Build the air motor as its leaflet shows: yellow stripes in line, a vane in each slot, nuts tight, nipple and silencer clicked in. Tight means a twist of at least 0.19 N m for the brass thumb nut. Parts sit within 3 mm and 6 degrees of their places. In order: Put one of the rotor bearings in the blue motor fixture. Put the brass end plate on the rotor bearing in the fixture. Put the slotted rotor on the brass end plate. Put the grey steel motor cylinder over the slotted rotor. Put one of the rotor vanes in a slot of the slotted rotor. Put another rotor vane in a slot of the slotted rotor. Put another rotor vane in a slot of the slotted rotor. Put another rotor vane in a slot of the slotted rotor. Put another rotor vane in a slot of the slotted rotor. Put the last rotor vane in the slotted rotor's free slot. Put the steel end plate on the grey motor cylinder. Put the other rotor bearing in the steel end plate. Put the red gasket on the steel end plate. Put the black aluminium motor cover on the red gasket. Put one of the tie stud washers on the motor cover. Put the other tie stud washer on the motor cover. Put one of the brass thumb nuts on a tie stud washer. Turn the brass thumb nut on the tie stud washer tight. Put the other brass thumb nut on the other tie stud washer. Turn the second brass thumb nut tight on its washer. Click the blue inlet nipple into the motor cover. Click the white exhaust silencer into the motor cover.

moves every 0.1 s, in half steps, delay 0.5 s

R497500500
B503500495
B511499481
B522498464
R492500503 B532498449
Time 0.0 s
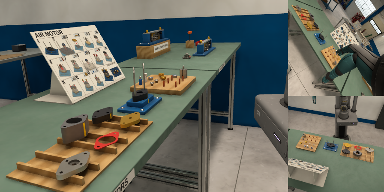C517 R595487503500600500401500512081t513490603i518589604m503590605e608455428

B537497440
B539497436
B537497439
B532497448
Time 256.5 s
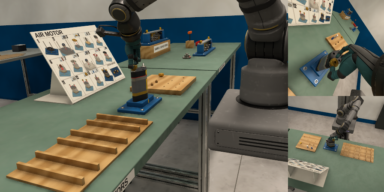C517 R491540469500600500505500600019t513517591i515561592m506536556e552468400

R501512502500412500500e528490571
R500506503500418500500
R499504506500416500500
R496500505501414502500
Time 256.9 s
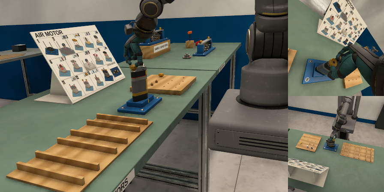C517 R490539469500600500433500574018t513518591i514561592m506536561e571456419

R495498504501408502500
R494496502500392503500
R496498501500376503500
R496498501500364503500
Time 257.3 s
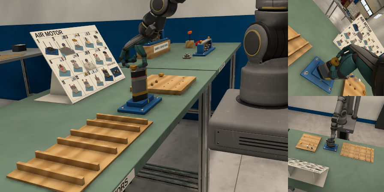C517 R491541469501600499404501529018t513518591i514561592m506537562e574454429

R498500501500358503500
R501500502498356501500
R503500500500356500500
R501500502500356500500
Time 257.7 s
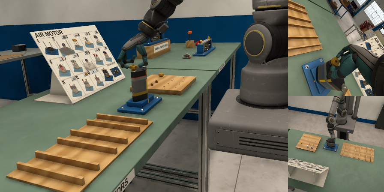C517 R490541469501600500402501478018t513518591i514561592m506537562e571456440

R501500502500358500500
R501502502499358498500
R503502500500364497500
R502500499500384497500
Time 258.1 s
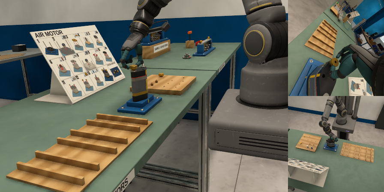C517 R490541469500600500447500415018t513518591i514561592m506537562e563462456

R500498500502414499500
R500498500502448499500
hold
R501500502500490500500
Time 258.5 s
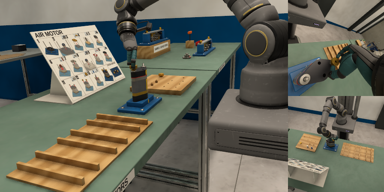C517 R490541469500600500532500405018t513518591i514561592m506537562e551473465

hold
hold
Ri500499500
Rt501505500i500495500
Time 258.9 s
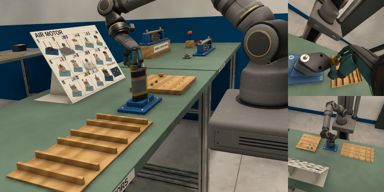C517 R490541469500600500558500419018t513518591i514561592m506537562e545477465

R500498500500502500500
R500498500500506500500i501495500
R500498500500514500500i501495500
R500500500500534500500t500500499i501497499
R501500502500558500500t500504498i501494497m500500498
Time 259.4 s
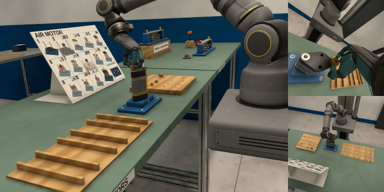C517 R490541469500600500560500420015t514520591i514558592m506537562e545478465

R500500503500590500500t501508496i501492495m500500497
R500500503500616500500t501508497
R498498504500632500500t501509497i501491496m500500497
R498498504500640500500t501509497m500500497
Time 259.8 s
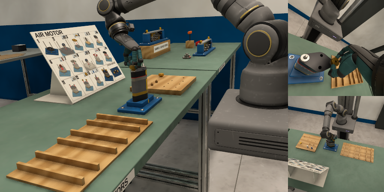C517 R490541468500600500554500416012t514521591i515555592m506537562e546477465

R498498504498644501500
R500498503498644501500m500500497
R501498504498644501500
R501498504500644500500
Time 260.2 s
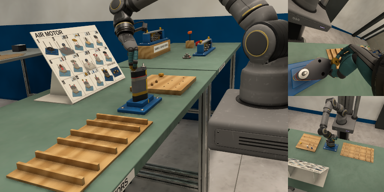C517 R490541469500600501500501400011t514522590i515555591m506537559e554470464

R501500504500642500500m500500498
R502500503500640500500
R502500503500622500500
R502500503500602500500
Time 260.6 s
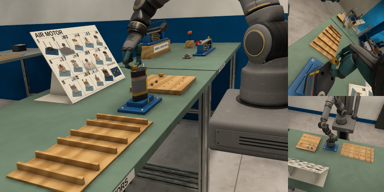C517 R490541469500600500428500430011t514522591i515554591m506537555e566460452

R502498503501586502500m500501499
R502498503501578502500
R501498502500576503500e498502457
R501498502501574502500
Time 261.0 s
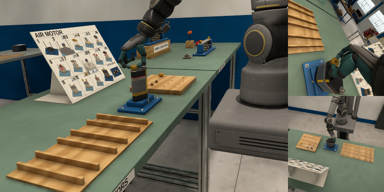C517 R490541469501600500400501500011t514522591i515555591m506537553e573455435

R500498503501574502500
R500496503502586499500e457514430
R500496503502606499500
R501498502502626499500t501507497i502491497
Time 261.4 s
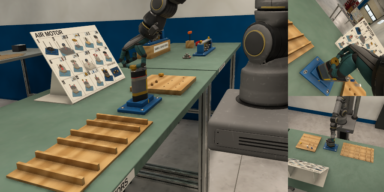C517 R490541469500600499414501551011t514523590i514555591m506538553e575454428

R501502502502636499500t501506497i501493497
R501502502500642500500t501508496i501492497
R500502500500642500500t501509495i501492496
R500502500500642500500
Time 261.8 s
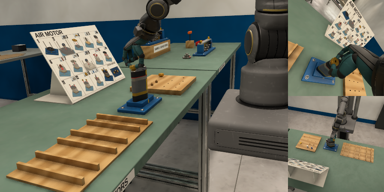C517 R491541469500600499442501581011t514523591i515555591m506538553e569456417

R500502500500642500500e383586510
R500502500500642500500
R498502501498642501500
R498502501497630500500
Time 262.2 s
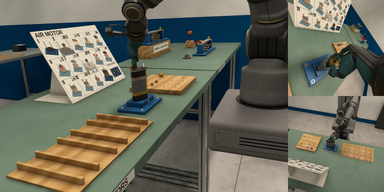C517 R491541469500600500515500599011t514522591i515554592m506538553e551468401

R498500501497606500500
R500500503499572498500
R501500502499540498500
hold
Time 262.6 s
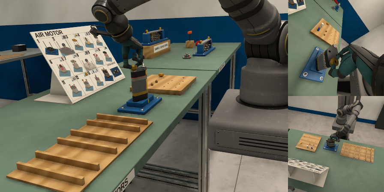C517 R491541468499600501586500550011t514522591i515554591m506538553e533482404

hold
hold
hold
R501498502500496503500t501505499i501495499
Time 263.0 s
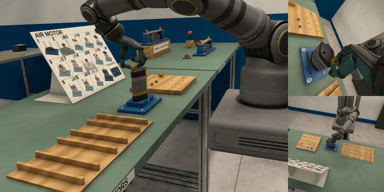C517 R491541468501600500599499512011t514522590i515555591m506538553e525488413

R502498503500490503500t499500500i500499500e508490494
R502498503501468502500t500499500i500501500
R502498503500442500500t500498500i500502500
R501496502500410500500t500498500i500503500e549458446
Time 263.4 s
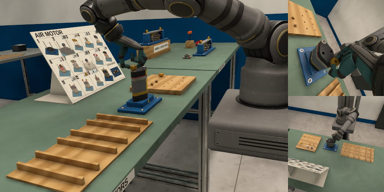C517 R490541468501600500599499511011t514522590i515555591m506538553e525489413

R501496502500384500500t499497500i499503500
R501494502500366500500t499497500i499503500
R501494502500356500500t499497500
R500494503500354500500t500499500e618412477
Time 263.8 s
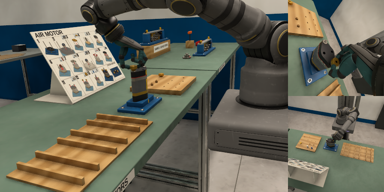C517 R491541469500600500597500524013t514521590i514556591m506538553e527487411

R500496503500354500500t500501500i500501500m500499504
R498498501500354500500t501501500i500501500m500500505
R497498500500354500500m500500505
R497500500501356502500m500500505
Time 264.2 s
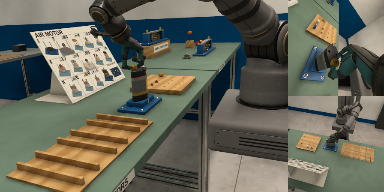C517 R491541469500600500553500585019t513517591i514559592m506538553e539477401

R499504498500360500500m500499504
R499508498500378500500m500499503e579462613
R500512500500398500500m500500502e550480590
R500510503500414500500
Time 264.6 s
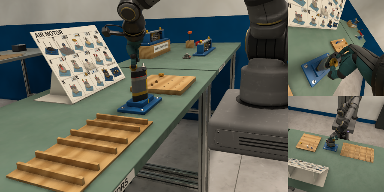C517 R491540470500600500485500599018t514518591i514560592m506537557e558463405

R501504504500422500500
R499502506502422499500
R498500504503418500500
R495500504501416502500m500500501
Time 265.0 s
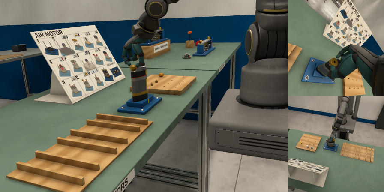C517 R490540469500600499424500565018t514518591i514560592m506536561e573455423

R494498502500402503500
R496498501500384503500
R496498501500368503500
R498498501500360503500
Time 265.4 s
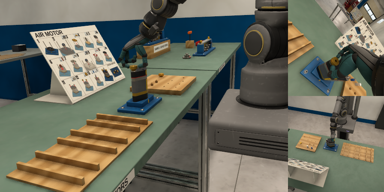C517 R491541469501600500404501527018t514518591i514560592m506537562e574454431

R501500502498356501500
R501500502498356501500
R501500502500356500500
R501502502500356500500
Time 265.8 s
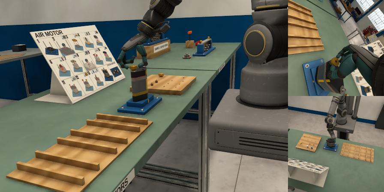C517 R490541469501600500409501458018t514518591i514560592m506537563e570456442

R503502500500358500500
R503502500500358497500
R502500499500376497500
R500498500500400497500
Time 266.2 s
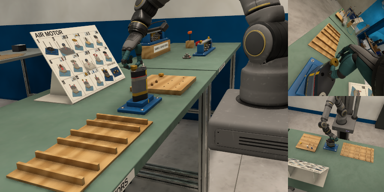C517 R490541469499600500467500405018t514518591i514560592m506537563e561464458

R500498500502436499500
R500498500502466499500
hold
hold
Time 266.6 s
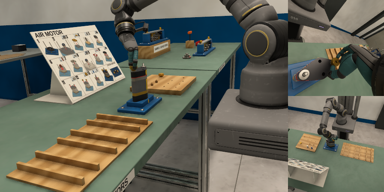C517 R490541469499600500534500406018t514518591i514560592m506537563e549474465

hold
Rt500501500i500499500
Rt501505500i501495500
R501500502500506500500
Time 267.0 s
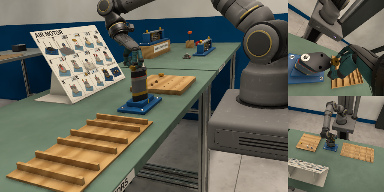C517 R490541468500600500559500419018t514518591i514560592m506537563e544477464

R501500502500514500500i500495500
R501500502500534500500t500501500i500495500
R498500501500558500500t499499499i500498499
R498500501498588501500t500503498i501495497m500500498
R500500503498612501500t501508497i502493496m500500497
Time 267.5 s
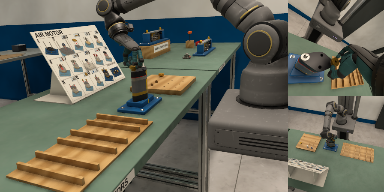C517 R490541468500600500559500419015t514520591i514558592m506537563e544477464

R500498503498628501500
R499498506500636500500t501509497i501491496m500500497
R501498504500638500500m500500497
R501498504500638500500
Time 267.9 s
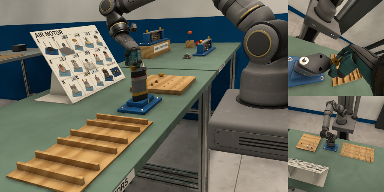C517 R490541468500600500541500409013t514521591i514555592m506537563e548475465

R501498504500638500500m500500497
R501498504500640500500
R502498503500640500500
R502498503500636500500m500500498
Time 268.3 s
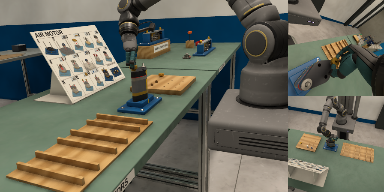C517 R490541469500600500464500407011t514522590i515555591m506537558e560465459

R502498503501622502500
R502498503501606502500
R502498503501592502500i502490496m500501498
R502498503500586503500e508498451
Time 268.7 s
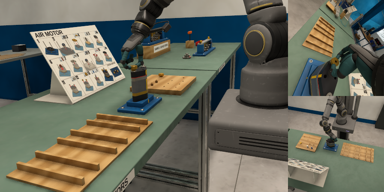C517 R490541469501600500414501450011t514522591i515555591m506537556e569457444

R501498502500582503500
R501498502501580502500e483506438
R500496500501588502500
R501496502502604499500e434534375
